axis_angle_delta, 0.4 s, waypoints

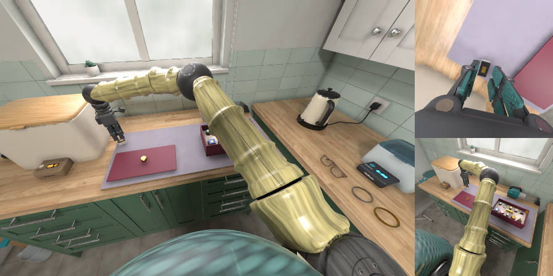R 844 229 80, 0 0 -100, -99 -17 0, 30. Base. Head -20 42. Camera 129 -29 582, 69 -26 -67, -35 -94 0

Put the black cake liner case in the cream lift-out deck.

position: 0.0 0.0 -3.9
base: 0.0 0.0 0.0
